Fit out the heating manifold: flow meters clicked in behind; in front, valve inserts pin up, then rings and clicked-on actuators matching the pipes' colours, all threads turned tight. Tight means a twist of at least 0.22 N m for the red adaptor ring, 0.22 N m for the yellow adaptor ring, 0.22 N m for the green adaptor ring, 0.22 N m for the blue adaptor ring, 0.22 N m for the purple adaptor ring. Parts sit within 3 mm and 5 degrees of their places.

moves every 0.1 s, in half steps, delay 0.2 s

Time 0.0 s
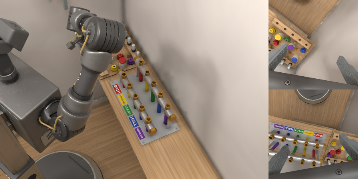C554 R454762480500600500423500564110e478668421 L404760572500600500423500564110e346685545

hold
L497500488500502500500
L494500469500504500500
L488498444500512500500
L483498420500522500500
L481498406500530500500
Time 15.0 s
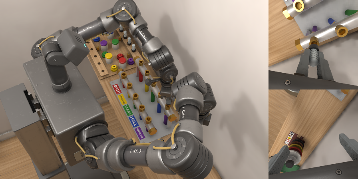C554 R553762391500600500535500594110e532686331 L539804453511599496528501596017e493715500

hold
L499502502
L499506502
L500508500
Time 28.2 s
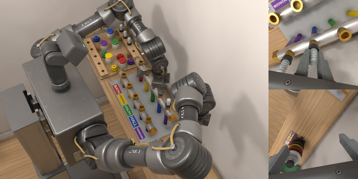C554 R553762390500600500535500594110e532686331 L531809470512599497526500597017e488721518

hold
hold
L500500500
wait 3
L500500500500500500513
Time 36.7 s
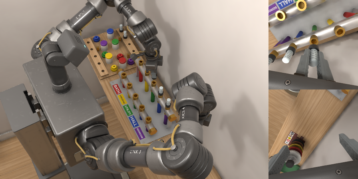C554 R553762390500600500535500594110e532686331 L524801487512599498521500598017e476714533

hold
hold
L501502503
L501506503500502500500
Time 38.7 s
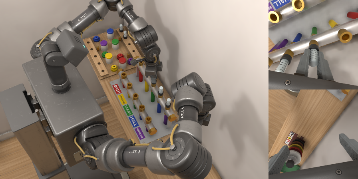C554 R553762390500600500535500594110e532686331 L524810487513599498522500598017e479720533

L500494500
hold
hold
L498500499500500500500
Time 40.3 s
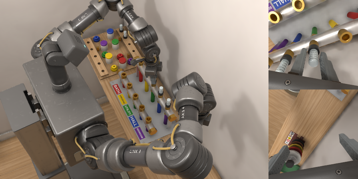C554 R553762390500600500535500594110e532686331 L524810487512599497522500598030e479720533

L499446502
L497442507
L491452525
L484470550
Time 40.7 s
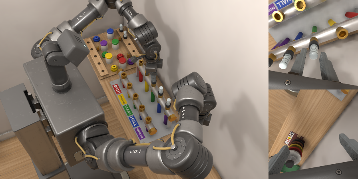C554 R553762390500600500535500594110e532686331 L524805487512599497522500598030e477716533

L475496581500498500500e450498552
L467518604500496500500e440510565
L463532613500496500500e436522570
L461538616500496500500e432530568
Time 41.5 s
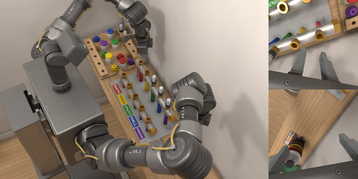C554 R553762390500600500535500594110e532686331 L513804521512599497518501598030e454718554

L462536615e438524536
L464534615500496500500e442526531
L463536617502494501500e447528527
L462536615502494501500e455528522
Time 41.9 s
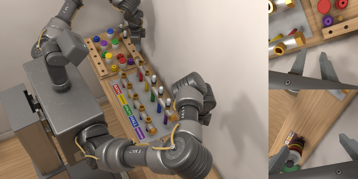C554 R553762390500600500535500594110e532686331 L505811545512599498515501599030e441724564

L461538616e461528518
L465536614501496498500e468524514
L464536615503494499500e475534513
L465534614502494501500e484540511
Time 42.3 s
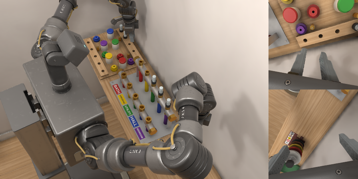C554 R553762390500600500535500594110e532686331 L497819570511599498512501599030e431730569

L466536601e495534506
L474532583
L484530556
L491526531
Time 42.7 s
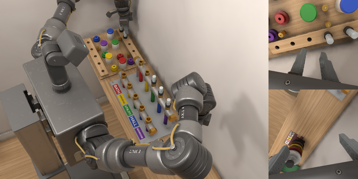C554 R553762391500600500535500594110e532686331 L489827593511599498509501600030e427737571

L497516512
hold
hold
hold
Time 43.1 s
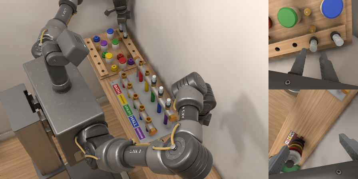C554 R553762390500600500535500594110e532686331 L486832601511599499509500600030e429741571

hold
L501512498
L501528498501498498500
L501542498
L500546500
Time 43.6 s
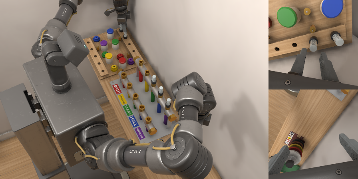C554 R553762390500600500535500594110e532686331 L486833601511599499509500600030e429742571

L498544499
L500534500
L500518500
hold
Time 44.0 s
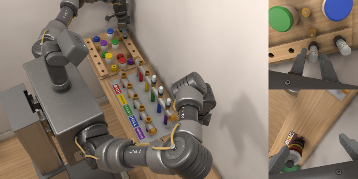C554 R553762391500600500535500594110e532686331 L486842601512599499508500600030e430747571

L500500500
L500500500500500500479
hold
hold
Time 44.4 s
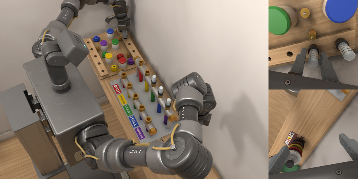C554 R553762390500600500535500594110e532686331 L486845601512599499508500600030e431749571

hold
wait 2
L500482500
L501464498
L502440495
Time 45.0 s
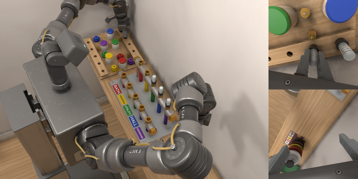C554 R553762390500600500535500594110e532686331 L486845601512599499508500600017e431749571

L503424484
L512408459
L519404432499502502500
L529416406
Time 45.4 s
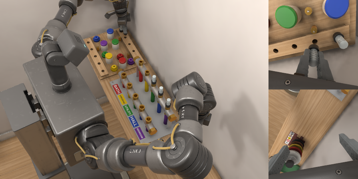C554 R553762391500600500535500594110e532686331 L487834600512599500508499600017e428743571

L533436386497502501500e503460493
L537452377498502499500e516464489
L539462373
L539466368497502501500e544464480
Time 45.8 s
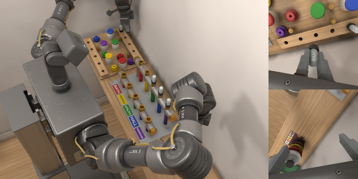C554 R553762390500600500535500594110e532686331 L491818585512599500509499600017e426733570

L538468370497504501500e553456473
L538468370e560460470
L540466367e569466463
L539466368
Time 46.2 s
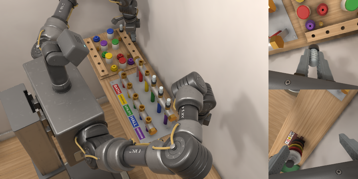C554 R553762391500600500535500594110e532686331 L500809556512599499510500599017e434725567

L539466368500502500500
L538468370e578454438
L537472377498502499500e573448430
L530490397497502501500e563472443
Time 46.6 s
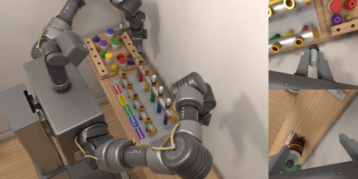C554 R553762390500600500535500594110e532686331 L509802529512599499511499599017e448718558

L522512420e554498456
L513530456
L505536485
L501524498
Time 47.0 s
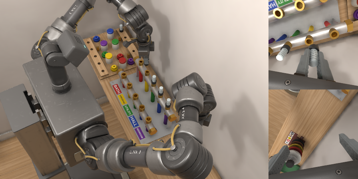C554 R553762390500600500535500594110e532686331 L515799506512599499512500599017e463712546

hold
hold
hold
hold
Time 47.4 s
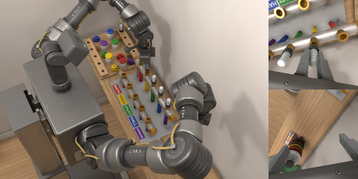C554 R553762391500600500535500594110e532686331 L516804504512599498512500599017e466715545

hold
L499502502
L499506502
L499510502
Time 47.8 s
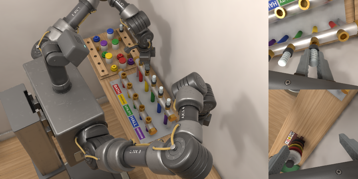C554 R553762390500600500535500594110e532686331 L516804504512599498512500599017e466715545

L500512500
L500514500
L500514500501500498500
L500516500
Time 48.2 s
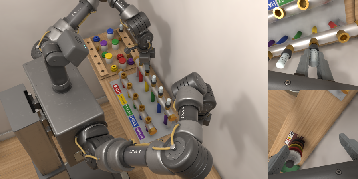C554 R553762390500600500535500594110e532686331 L516806504512599498512500599017e466717545

L500516500
L500516500
L500516500
L499522502
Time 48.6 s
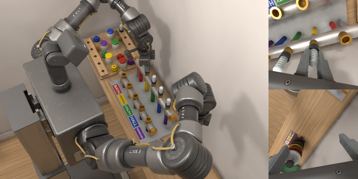C554 R553762390500600500535500594110e532686331 L516809504513599499512500599017e467719546

L499528502
hold
hold
L500518500
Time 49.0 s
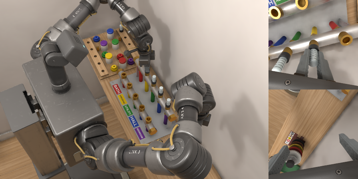C554 R553762390500600500535500594110e532686331 L516810504513599499512500599017e467720546

L500508500
L500502500
L498498499
L498496499
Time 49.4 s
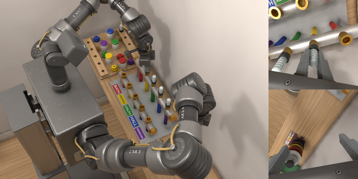C554 R553762390500600500535500594110e532686331 L516810504513599499512500599017e467720546

hold
hold
L498500499
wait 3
L500500500
hold
hold
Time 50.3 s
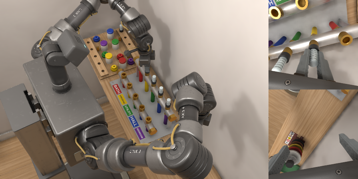C554 R553762390500600500535500594110e532686331 L516810504513599499512500599017e467719546

hold
L500500500500500500512
hold
hold
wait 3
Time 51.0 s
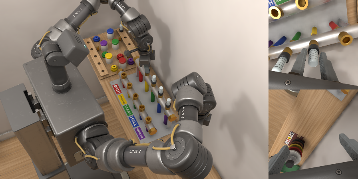C554 R553762390500600500535500594110e532686331 L516810504513599499512500599029e467720546

L498482499
L498462499
L498444504
L495440511
L489454535499498502500
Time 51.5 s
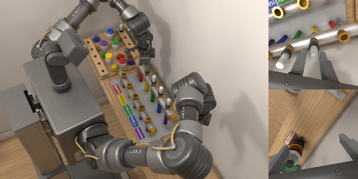C554 R553762390500600500535500594110e532686331 L516805504513599499512500599029e466717546

L481478562499496502500
L471506594500490500500e439506548
L463526613500486500500e432520555
L459538622500484500500e429532556
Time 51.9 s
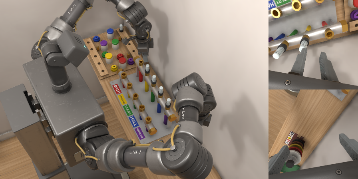C554 R553762390500600500535500594110e532686331 L514797511512599499511500599029e459713549

L461540623500482500500e432536551
L461540623502480501500e432536544
L460540624502480501500e435536539
L461540623502482501500e440534532
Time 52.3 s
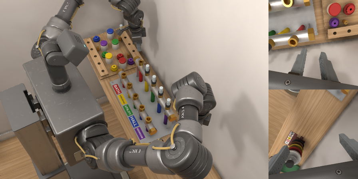C554 R553762391500600500535500594110e532686331 L505805539512599500498501600029e444718560

L461540623500482500500e447532527
L460540624500480500500e453534523
L461538623502480501500e464530517
L462538621502482501500e473526512
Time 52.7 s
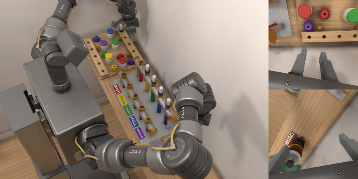C554 R553762390500600500535500594110e532686331 L496813565512599501484501599029e431726567

L463538622503482499500e480532511
L463540622503480499500e489544510
L463540622500482500500
L466538612500486500500
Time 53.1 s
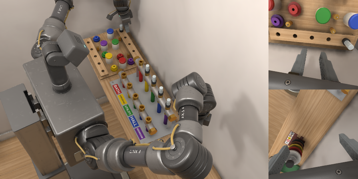C554 R553762390500600500535500594110e532686331 L489820588511599503472500596029e425732570

L474534593503492499500
L483532563503496499500
L492528534
L498516514
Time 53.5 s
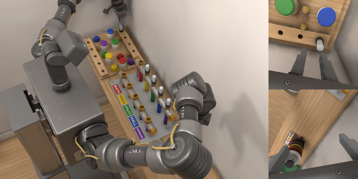C554 R553762391500600500535500594110e532686331 L480829613511599504462500593029e428741571

hold
L503500499
hold
hold
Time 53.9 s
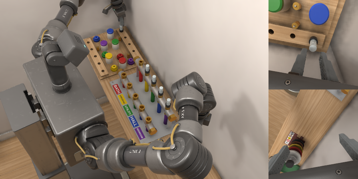C554 R553762390500600500535500594110e532686331 L480832616511599504462500593029e430744571

hold
hold
L501500498
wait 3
L500512500500498500500
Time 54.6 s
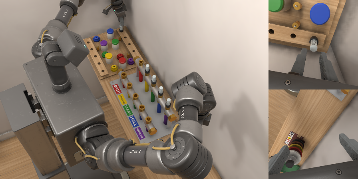C554 R553762390500600500535500594110e532686331 L480833616511599505462500592029e430744571

L499528497
L499540497
L500544500
L499542502
L500534500
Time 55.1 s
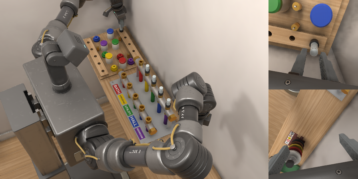C554 R553762390500600500535500594110e532686331 L480836615511599505461500592029e430747571

L500518500
L500506500
hold
L500500500500500500480
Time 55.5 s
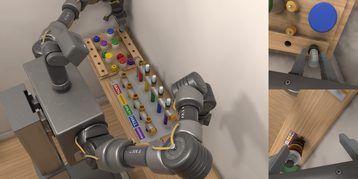C554 R553762391500600500535500594110e532686331 L480844615511599504461500592029e432751570

hold
hold
hold
hold
hold
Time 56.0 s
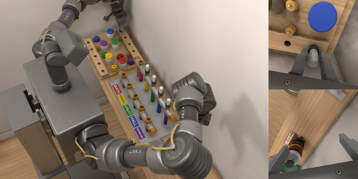C554 R553762390500600500535500594110e532686331 L480845616511599505461500592029e432752570

hold
hold
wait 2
L500484500
L501468498
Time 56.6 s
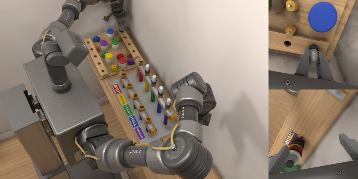C554 R553762390500600500535500594110e532686331 L480845615511599505461500592017e432752570

L504454486
L508450468500502500500
L519450438500506500500
L527452409499508502500
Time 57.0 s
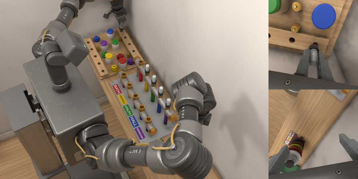C554 R553762391500600500535500594110e532686331 L480839615511599505461500592017e430748571

L533454392499512502500
L534454384500514500500
L535454382498516499500
L535454382498516499500e514468493
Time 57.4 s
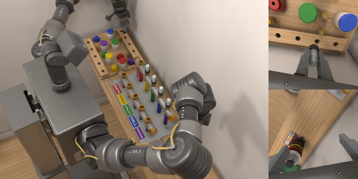C554 R553762390500600500535500594110e532686331 L485829598511599505466499594017e424741572

L534456384497516501500
L535454382497516501500e538458484
L538454381497516501500e547452479
L537456383499516502500e553454475
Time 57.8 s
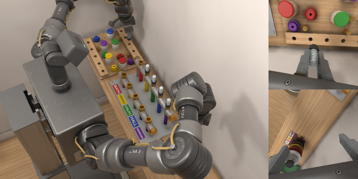C554 R553762390500600500535500594110e532686331 L494818571512599503479499598017e426735571

L536456380500516500500e557454471
L535456382498516499500e558446462
L534454384497514501500e560446459
L531458391499512502500e561458457
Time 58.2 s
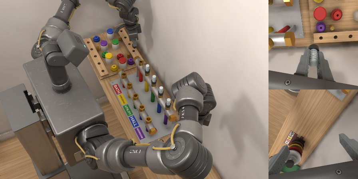C554 R553762390500600500535500594110e532686331 L501809546512599502490499600017e436726566

L527472409500508500500e554472463
L520488430
L512506459498502499500
L505520485
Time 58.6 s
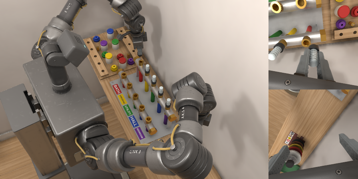C554 R553762390500600500535500594110e532686331 L508802525512599501497499600017e449716557

L501516498
hold
L500500500
hold
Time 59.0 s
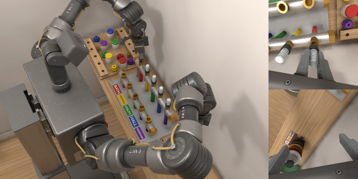C554 R553762391500600500535500594110e532686331 L509804521512599500498500600017e453717555

hold
L499502502
L498506504
L497508501
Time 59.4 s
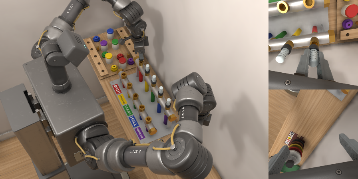C554 R553762390500600500535500594110e532686331 L509804521512599500498500600017e453718555

L498510499
L500514500
L500516500
L500516500
